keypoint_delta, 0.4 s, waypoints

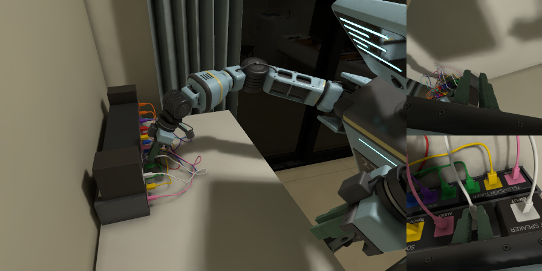R -189 515 648, -48 87 -12, 24 1 -97, 11. L 185 341 239, -39 86 32, -63 0 -77, 14. Base. Camera 1433, -1 56 83, 100 2 0

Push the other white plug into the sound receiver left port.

R495501499503500489497500510 L499500500501501499501501499 B500500500
